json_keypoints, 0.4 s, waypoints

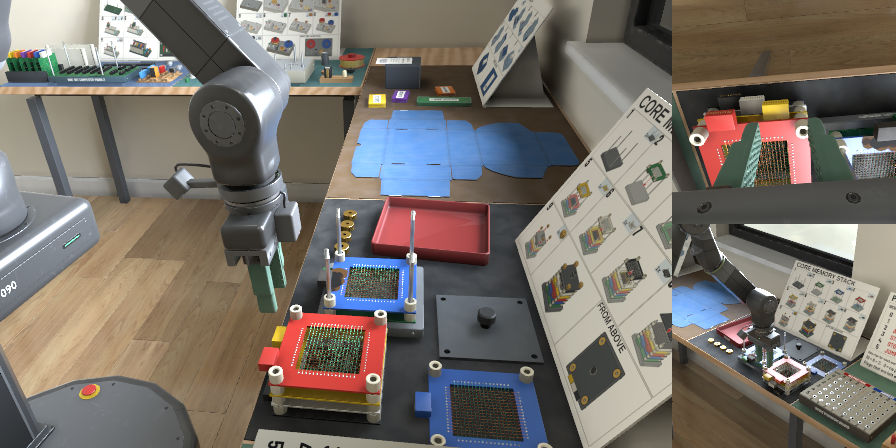R 555 -38 847, 6 1 -100, -14 99 0, 38. Base. Camera 789 -516 1241, -26 83 -50, 96 27 -4
{"arm": {"points": [547.7, -39.5, 966.7, 559.5, -67.0, 847.0, 551.5, -9.6, 847.0]}, "base": [0.0, 0.0, 0.000]}

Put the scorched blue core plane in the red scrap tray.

{"arm": {"points": [556.3, 77.4, 993.6, 579.2, 51.8, 875.0, 570.7, 109.1, 875.1]}}
